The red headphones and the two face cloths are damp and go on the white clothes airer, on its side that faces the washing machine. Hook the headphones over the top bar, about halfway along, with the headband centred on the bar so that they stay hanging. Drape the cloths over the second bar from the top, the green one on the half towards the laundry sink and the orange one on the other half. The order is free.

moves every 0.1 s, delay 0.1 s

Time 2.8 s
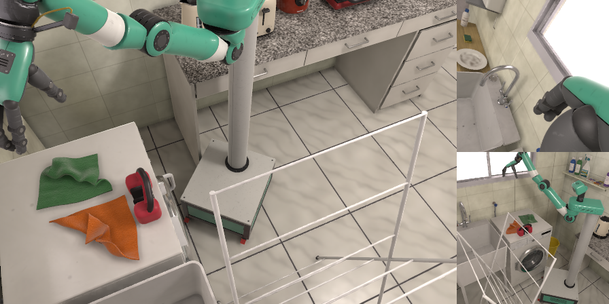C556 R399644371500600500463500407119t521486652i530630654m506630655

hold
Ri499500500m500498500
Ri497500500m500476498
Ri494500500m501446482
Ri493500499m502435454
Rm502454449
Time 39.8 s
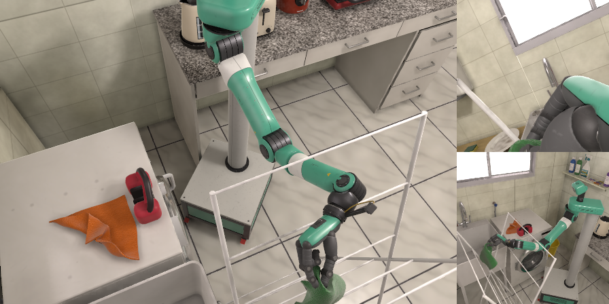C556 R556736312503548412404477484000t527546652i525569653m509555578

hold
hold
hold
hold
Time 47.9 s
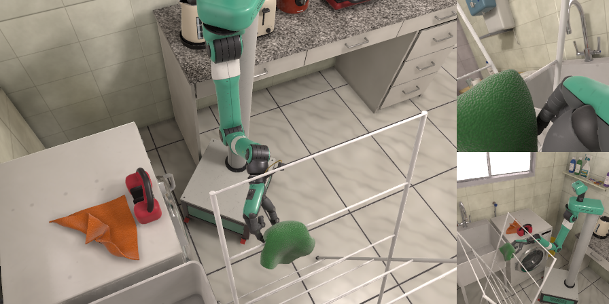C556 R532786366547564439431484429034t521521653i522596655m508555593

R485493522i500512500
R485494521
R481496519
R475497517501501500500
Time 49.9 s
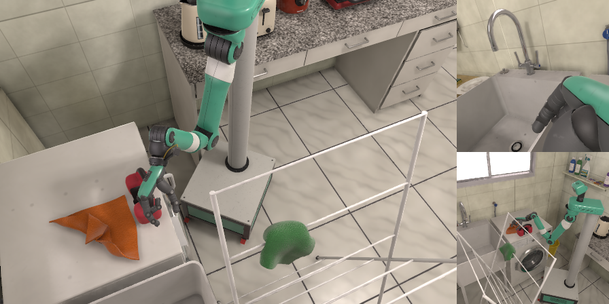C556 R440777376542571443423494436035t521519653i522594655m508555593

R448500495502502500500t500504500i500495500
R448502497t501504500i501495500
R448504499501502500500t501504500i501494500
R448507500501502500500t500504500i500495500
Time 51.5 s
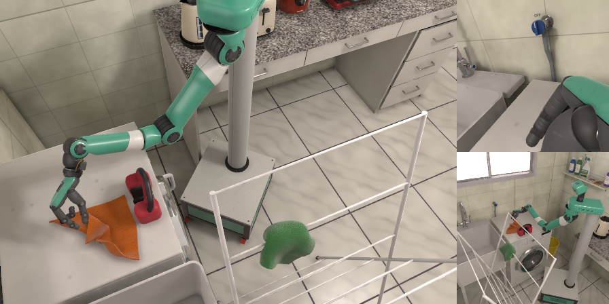C556 R365799379540574446420500441001t522541653i524569655m508555593

Rt500505500
Rt500506500
R501501499t500506500
R502505497t500504500i500499500
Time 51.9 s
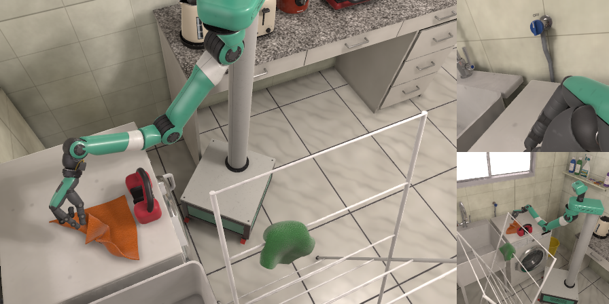C556 R365799379540574446419500441000t522547654i525566655m508555593

R504511493t500508497i501491497m500500499
R506520489t501512496i502487496m500500496
R508526487t500504499i500498500
R506526489t500503499i500501500
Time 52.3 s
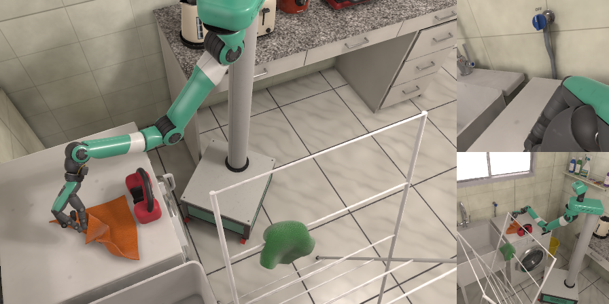C556 R367806375540574446419500441000t521548654i525563655m508555590

R504521493t500502499i500501500m500499500
R503518495t500502499i500501500m500500502
R502517496
R501517498t502517494i503485494m500500499
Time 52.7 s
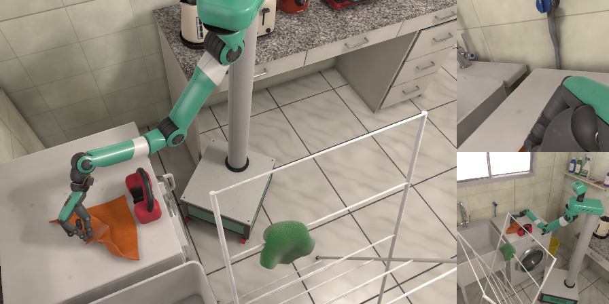C556 R368815372540574446419500441000t521547654i525563655m508554590

R501517499t503529488i505473487m500500496
R501516499t504535484i506468483
R501513499t505535485m500500496
R500508500m500500496
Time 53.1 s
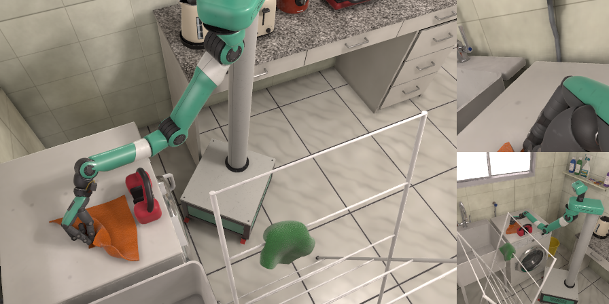C556 R369822371540574446419500441000t520549653i526561654m508555587

Rm500500496
Rm500500496
Rm500500496
Rm500501497
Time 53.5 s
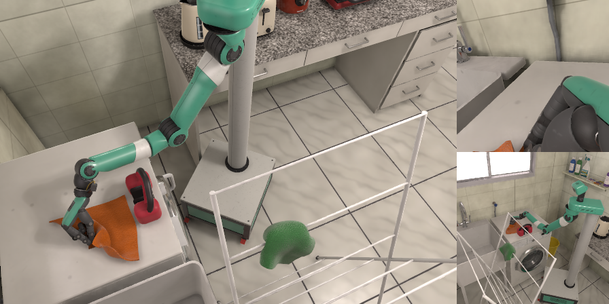C556 R369822371540574446419500441000t521549653i526561654m509555582

Rm500501498
hold
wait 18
R499507496501501501500
R497507492501502501500
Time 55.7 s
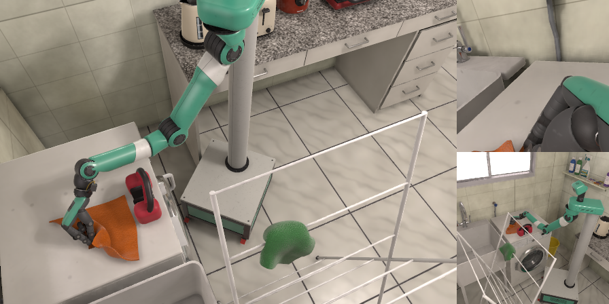C556 R368822371540574446419500441000t521549653i526561654m509556579

R495506487501503501500
R493506484502503501500
R493506482502503501500
R493506482502504502500
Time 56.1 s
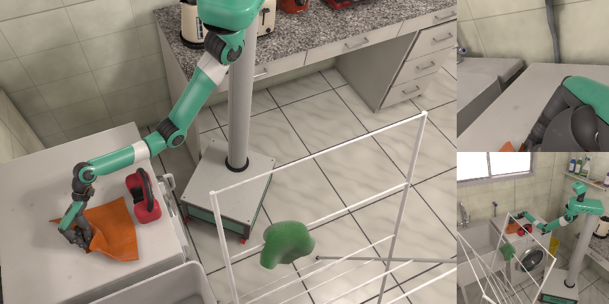C556 R365822365537575446417501444000t521549653i526561654m509556579

R493506482501504502500
R493505483501503501500
R494506486502503501500
R496505489
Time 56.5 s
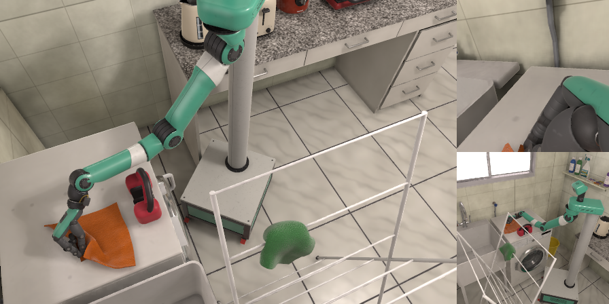C556 R362822358534577445414501448000t520549653i526561654m509556579

R499505493
R500505497500501501500
hold
hold
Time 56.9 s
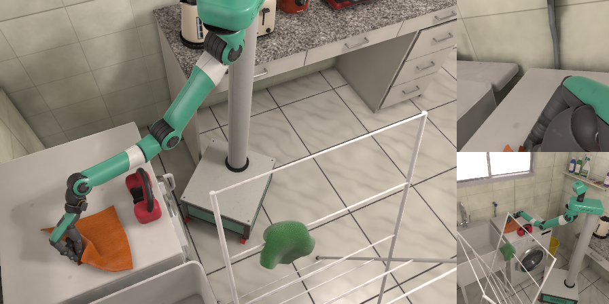C556 R361822356532577445414500450000t520549653i526561654m509556579

hold
hold
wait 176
R501500501
R500493502
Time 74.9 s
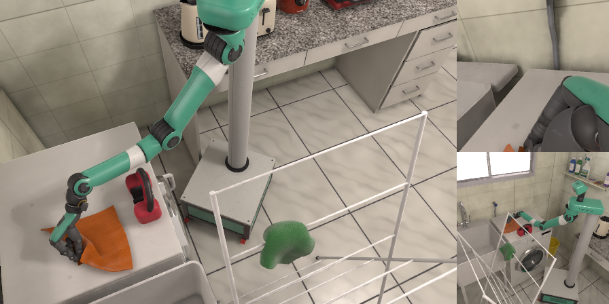C556 R360822356532577445413500450000t520550653i525562654m509556579

R499482505
R499473509
R499471513
R499472519500501500500t506532486i506469484
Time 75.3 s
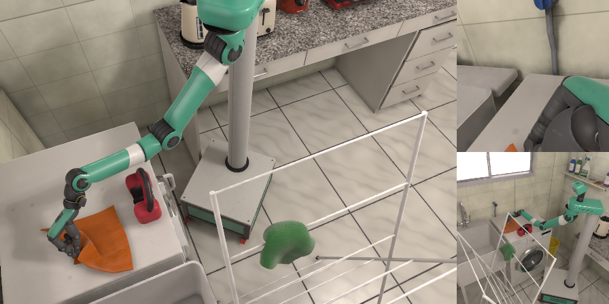C556 R360813359531578445413500450000t519550653i525562654m509556579

R500474530499503499500t504515494i503486494m500499503
R502477540499504499500t502482501i498521502m500500507
R506485548499506499500t502462502i496541502m500499513
R509493552499507499500t501459501i496542501m500499510
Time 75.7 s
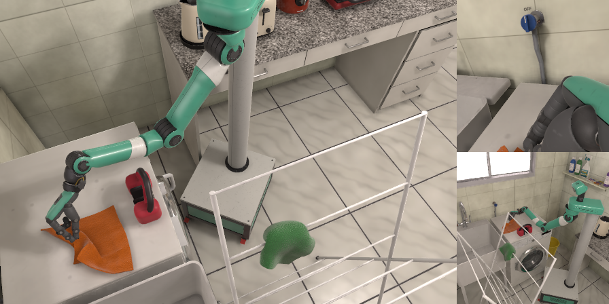C556 R361802374528577443411499455000t521543653i526571655m509555584

R511501553499507498500t500472499i497529498m500500506
R512506552499508498500
R512508548499507499500
R511508541499506499500
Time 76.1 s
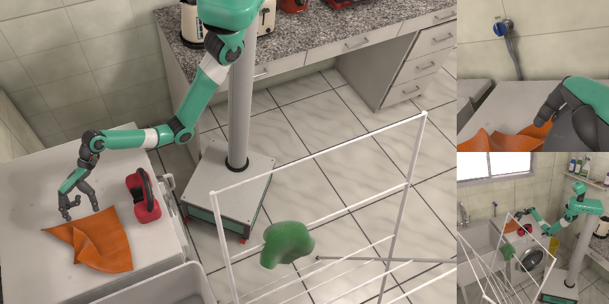C556 R366803396522575438406499467054t521507653i522609655m509554593

R508507529499504499500
R505505518500503499500
R502502508
R501501502
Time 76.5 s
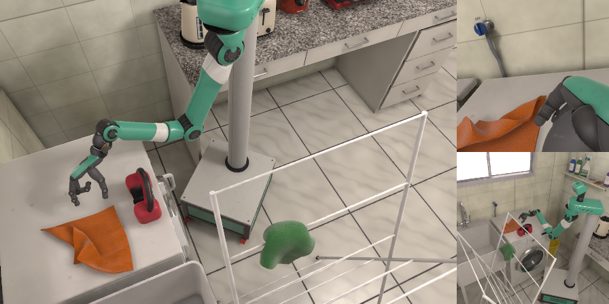C556 R369805407518574436404500473056t521506653i521610655m509555593

hold
hold
R500499496501501500500t500504500i500497500
R500497490503503500500t500509500i500492500
R500495481505506499500t500512500i500488500
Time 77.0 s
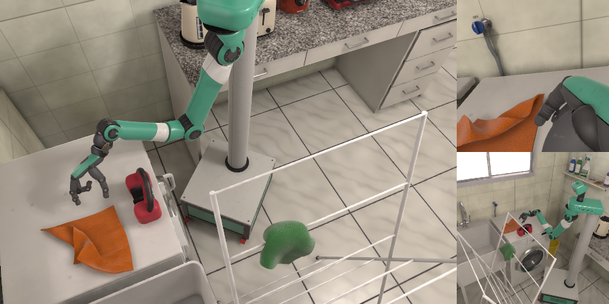C556 R369805406517575436403500474053t521508653i521608655m509555593

R499494474508508499500t501508500i501493500m500500499
R500493467510511500500t501500500i500499500m500500501
R501493462511513501500t500502500i500498500m500500501
R501493460511514501500t500510499i501487499m500500498
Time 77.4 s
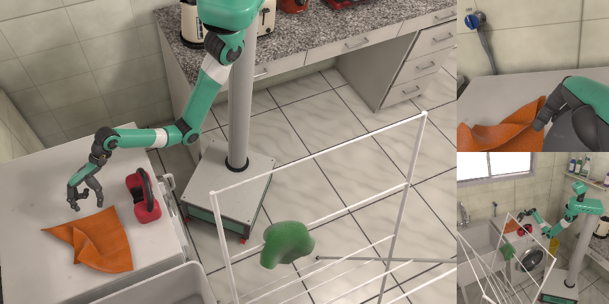C556 R368803394510582444401504488041t522516653i522600655m509554593

R501494461511514501500t500501500i500498500m500500499
R502495461511514501500t500499500
R503497461511514501500m500500501
R503498461511514501500m500500501
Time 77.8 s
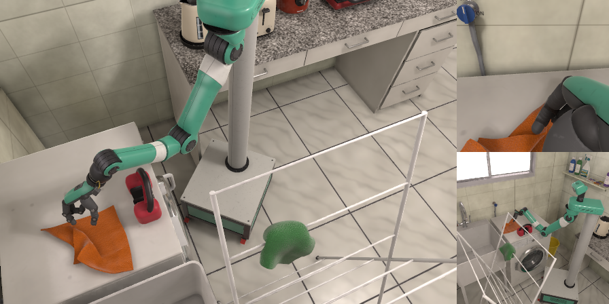C556 R368801378499591458401504510036t522519653i522597655m509554592

R503499462511513500500
R503500467509512500500
R503500473508510500500
R502500481505506500500
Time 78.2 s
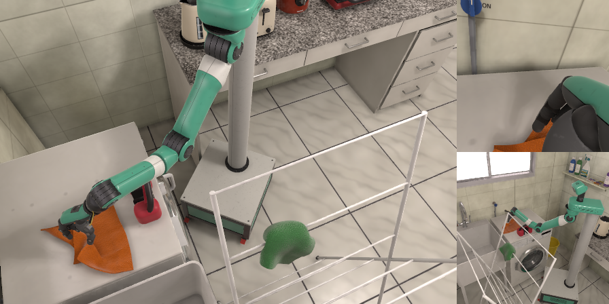C556 R369801363493596473404501529037t522519653i522597655m509554593

R501500490503504500500
R501500496
hold
hold
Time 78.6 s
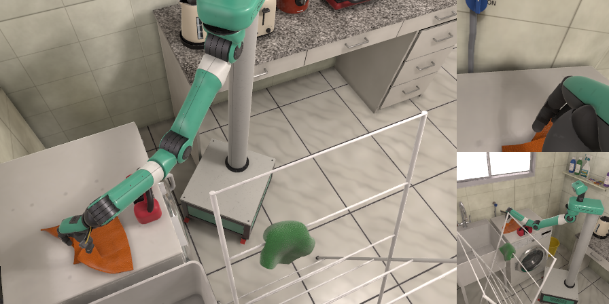C556 R369801359492597477406500534037t522519653i522597655m509554593

hold
R499505499
R499511497
R499518495
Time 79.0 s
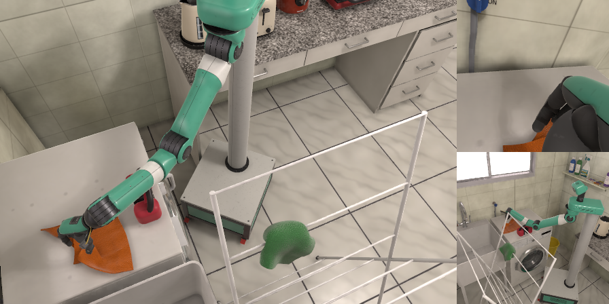C556 R369804358492597477406500534037t522519653i522597655m509554593

R499523494
R499523495
R499519497
R499516497
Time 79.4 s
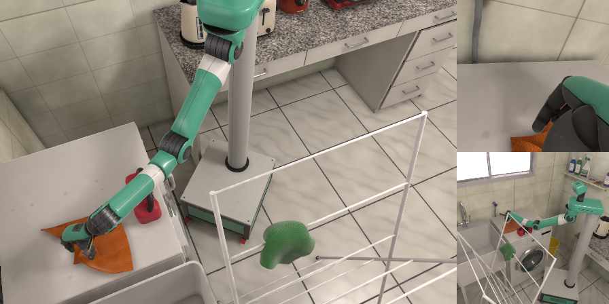C556 R368813356492597477406500534037t522519653i522597655m509554593

R499516498
R500515498
R500514499
R500513499
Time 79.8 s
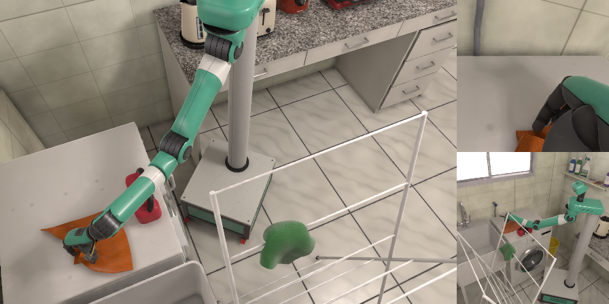C556 R368820355492597477406500534037t522519653i522597655m509554593

R500510500
R500505500
hold
hold
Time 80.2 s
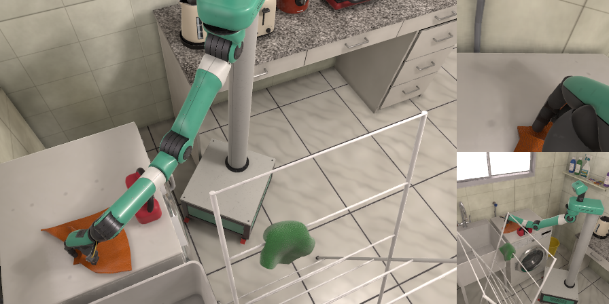C556 R368822355492597477406500534037t521519653i522597655m509554593

hold
Ri499500500
hold
Rt500503500i500497500
Rt500505500i500495500
hold
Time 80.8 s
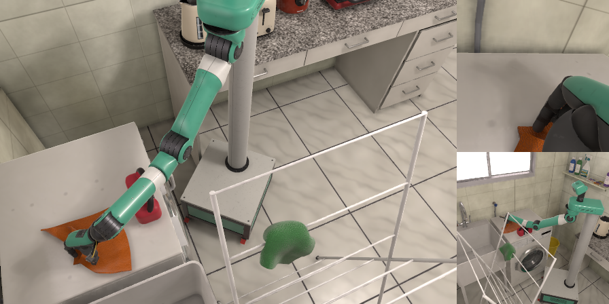C556 R368822355492597477406500534036t521519653i521597655m509554593

Ri501495500
Rt500504500i501495500
Ri501495500
Rt500504500i500495500
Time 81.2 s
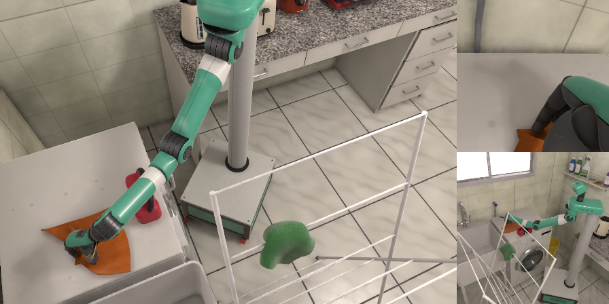C556 R368822355492597477406500534031t522522653i522592655m509554593

Rt500504500i500495500
Rt500505500i500495500
Ri501495500
Rt500505500i501495500
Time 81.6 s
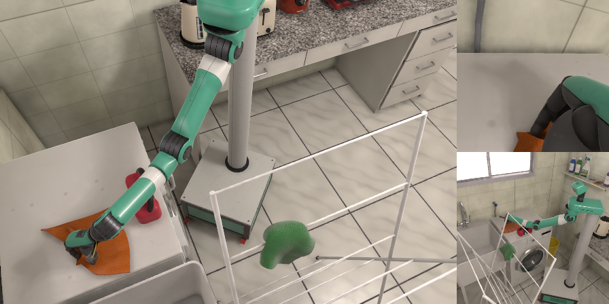C556 R368822355492597477406500534026t522524653i522587655m509554593

Rt499505500i500494500
Rt499505500i500494500
Rt499506500i500494500
R500505501t500506500i501494500
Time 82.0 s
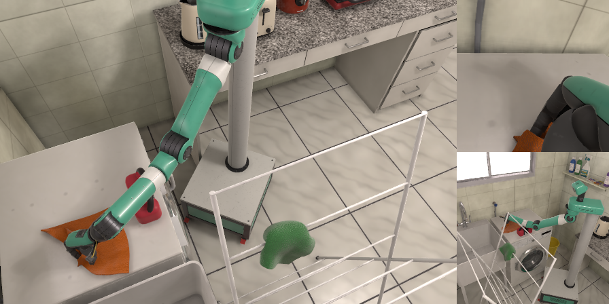C556 R368822355492597477406500534020t522528654i523581655m509554593

Rt500507500i501493500
Rt499507500i501493500
Rt499508499i501493499
Rt499503499i501493499
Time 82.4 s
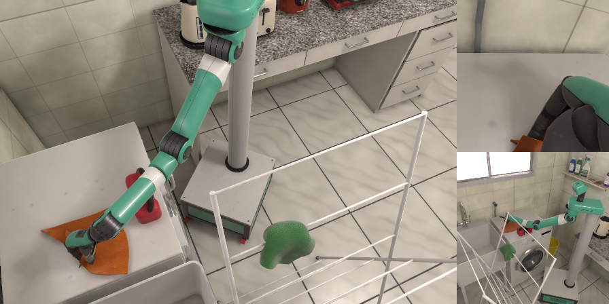C556 R368821355492597477406500534011t522532654i524574655m509554593

Rt499501499i501493500
hold
Ri501494500
Ri501492499
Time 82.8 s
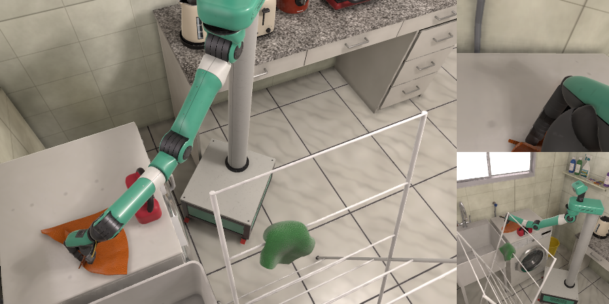C556 R368822355492597477406500534009t522532653i525569656m509554593

Ri501492498
Rt499509498i501491497m500500499
Rt501522495i503481493m500500496
Rt502534489i505471486
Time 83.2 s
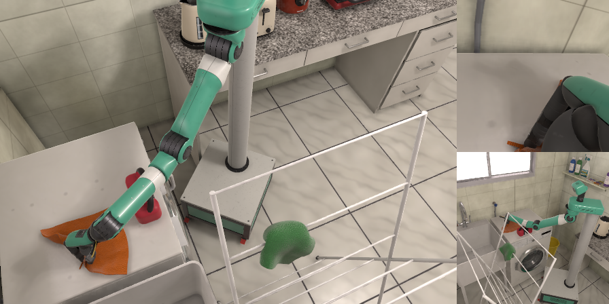C556 R368822355492597477406500534004t523533653i526561654m509555591

Rt502537487i506470484m500500496
Rt502536487i506470484m500500496
Rm500500496
Rt502535488m500500496
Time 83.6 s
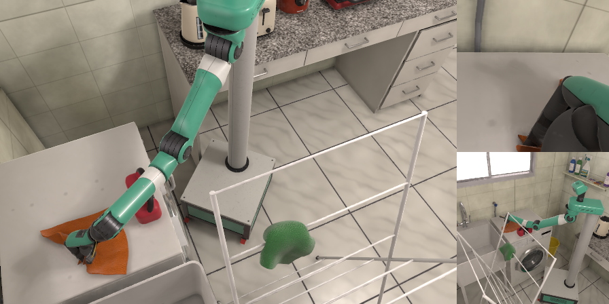C556 R368822355492597477406501534000t524537653i526561654m509555586

Ri506469483m500500496
Rt501535487m500500496
Rm500500496
Rm500501497
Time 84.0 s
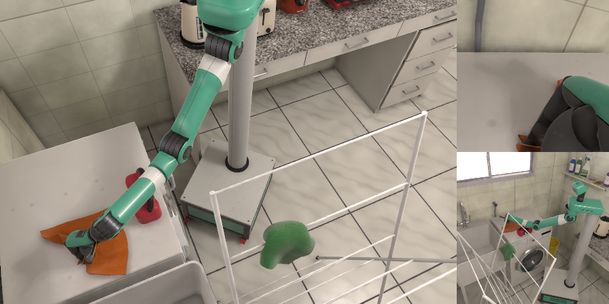C556 R368822355492597477406501534000t524538653i526561654m509555581

hold
hold
R500498501
R500492502
R501485502500500501500t501534487
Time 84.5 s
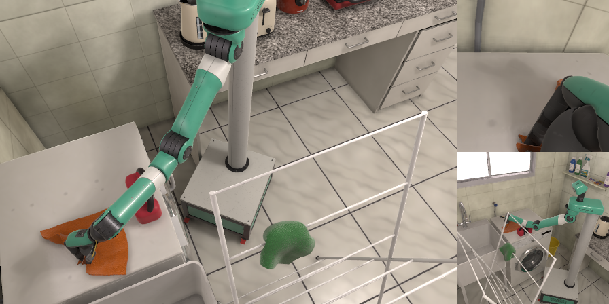C556 R368821355492597477406501534000t524538653i526561654m509556579

R501479501
R501477501
R501476502499499500500
R501477503498499500500
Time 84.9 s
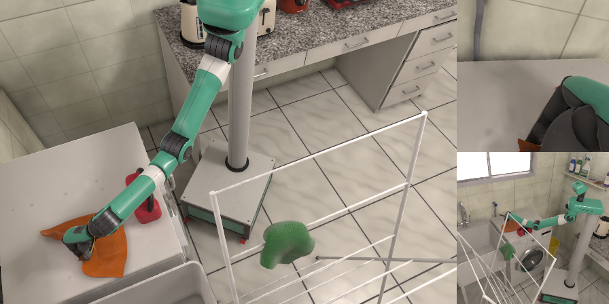C556 R369812355491597476406500534000t524539653i526561654m509556579

R501476503498499501500
R502470503498499501500
R503464504497499501500
R502459505496499501500
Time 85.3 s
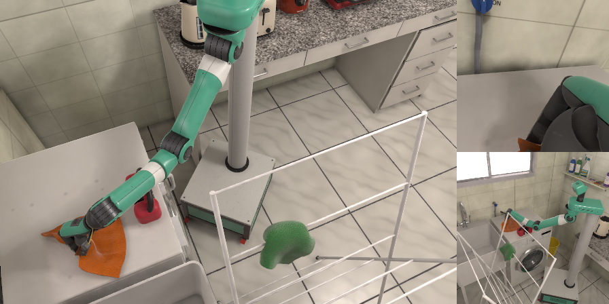C556 R369800357491596472405500532000t524539653i526561654m509556579

R503457505496498502500
R505456506495497502500
R507456507494497502500
R508456507494497502500
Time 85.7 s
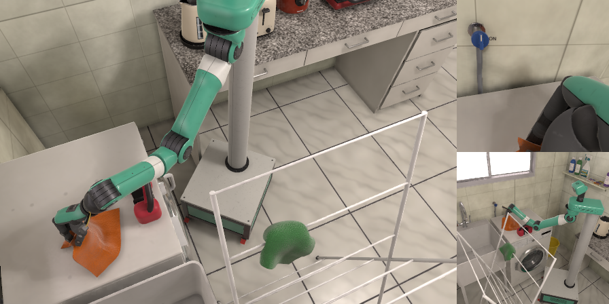C556 R371780359489593465404499529000t524539653i526561654m509556579

R510457507494497502500
R512457508493497502500
R513457508492496502500
R514458508492496502500
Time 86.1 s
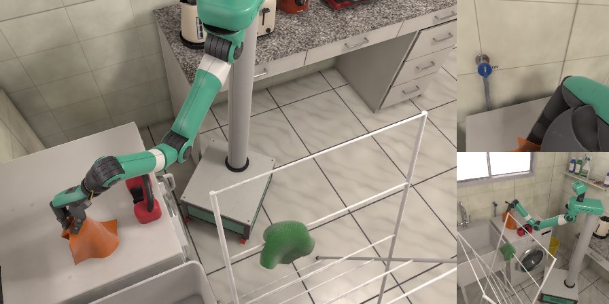C556 R376761362487588455403498525000t524539653i526561654m509556579

R514459508492496502500
R514462508492496502500
R512467507493496502500
R509477505495497502500
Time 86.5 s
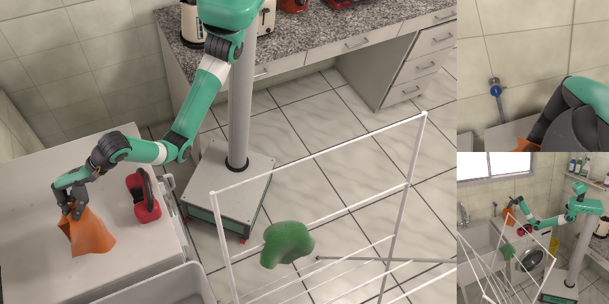C556 R382743365487581443402497519000t524539653i526561654m509556579

R506485503497498501500
R503493501
hold
hold
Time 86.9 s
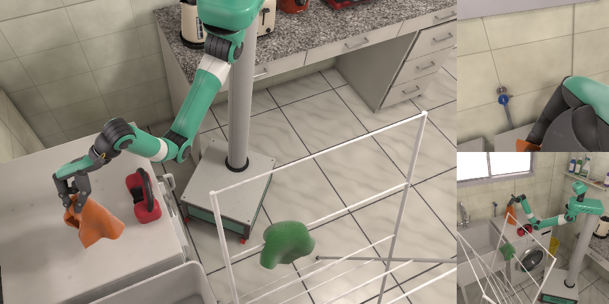C556 R384737366487579440401497517000t524539653i526561654m509556579

hold
hold
hold
hold
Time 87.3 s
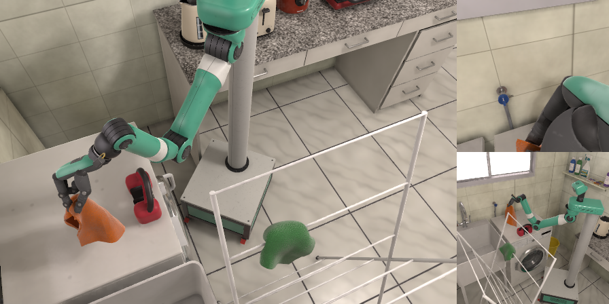C556 R384738366487579440401497517000t524539653i526561654m509556579

hold
hold
hold
hold
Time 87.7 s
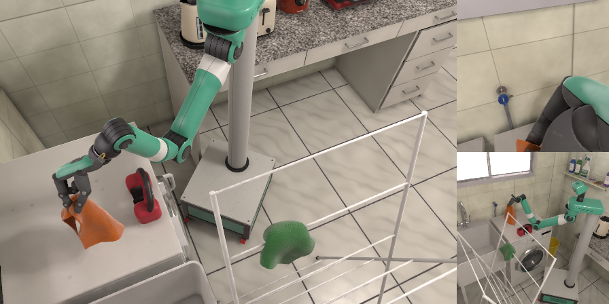C556 R384738366487579440401497517000t524539653i526561654m509556579

hold
hold
hold
hold
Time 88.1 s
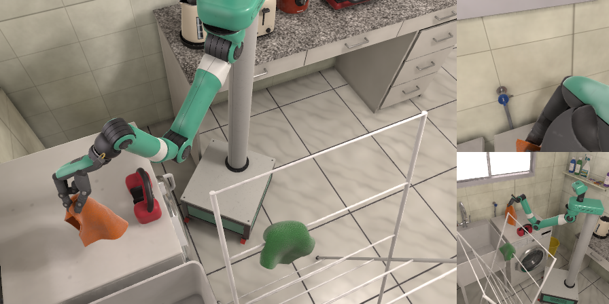C556 R384738366487579440401497517000t524539653i526561654m509556579

hold
hold
hold
hold
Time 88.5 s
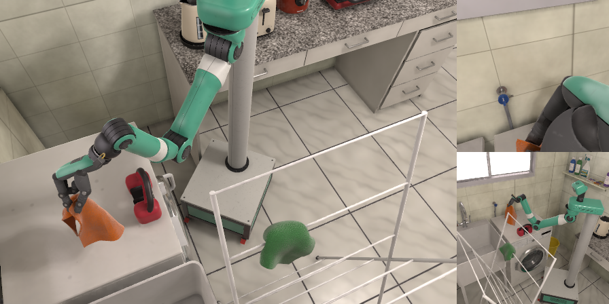C556 R384738366487579440401497517000t524539653i526561654m509556579

hold
hold
hold
hold
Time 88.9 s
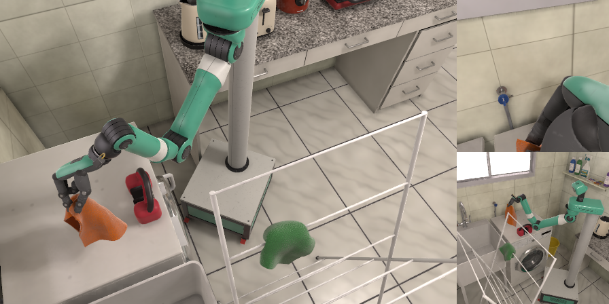C556 R384738366487579440401497517000t524539653i526561654m509556579

hold
hold
hold
hold
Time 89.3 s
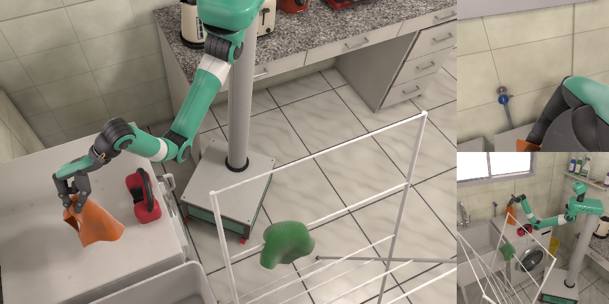C556 R384738366487579440401497517000t524539653i526561654m509556579

hold
hold
hold
hold
